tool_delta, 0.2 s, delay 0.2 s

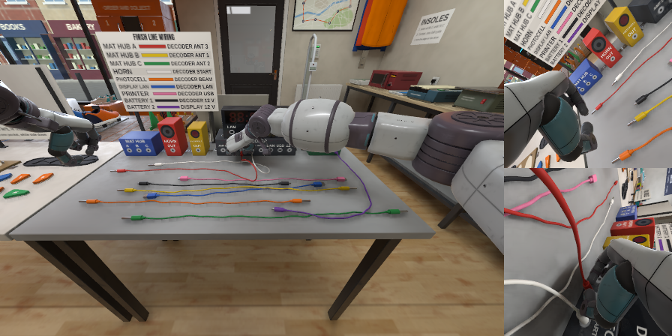R -47 365 688, 11 74 67, -99 13 2, 1, tips 24 43 133, 27 73 136, 9 56 78. L -496 246 432, -26 96 10, -1 10 -100, 5, tips 24 -40 133, 26 -77 135, 9 -54 93. Base. Head 0 33. Camera 396, 0 55 84, 100 0 0

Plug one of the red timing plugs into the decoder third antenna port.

R503499504500500500506t500496500i500503500m500500500 L500500500500500500501t500501500i500500500m500500500 B500500500
